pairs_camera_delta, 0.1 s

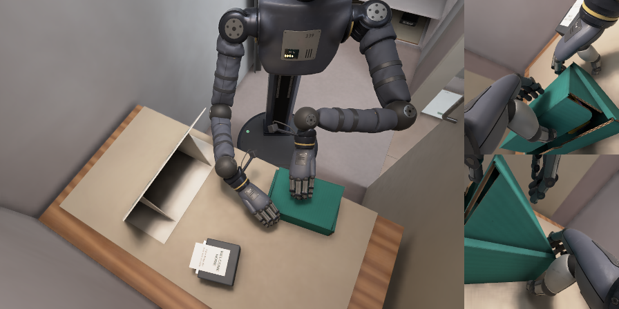R 125 196 916, 37 63 68, 59 41 -70, 67, tips 15 6 124, 20 88 125, 4 88 126, -12 88 122, -28 90 109. L 219 100 863, 25 66 70, 34 -74 58, 69, tips 14 -3 124, 21 -87 126, 4 -87 125, -12 -88 122, -28 -90 109. Base. Camera 1782, -7 -46 -89

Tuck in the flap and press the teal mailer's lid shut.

R: position x=+1 y=+0 z=+1 rotation rx=-0.1 ry=-0.2 rz=-0.1 grip=-1 thumb thumb_x=+0 thumb_y=+0 thumb_z=+0 index index_x=+2 index_y=-1 index_z=+0 middle middle_x=+0 middle_y=+0 middle_z=+0 ring ring_x=+0 ring_y=+0 ring_z=+0 little little_x=+0 little_y=+0 little_z=+0 | L: position x=+1 y=+2 z=+9 rotation rx=+0.3 ry=-0.1 rz=+0.0 grip=-17 thumb thumb_x=+4 thumb_y=-8 thumb_z=+0 index index_x=+0 index_y=+1 index_z=+0 middle middle_x=+0 middle_y=+0 middle_z=+0 ring ring_x=+0 ring_y=+0 ring_z=+0 little little_x=+0 little_y=+0 little_z=+0 | base forward=+0 left=+0 turn_left=+0.0
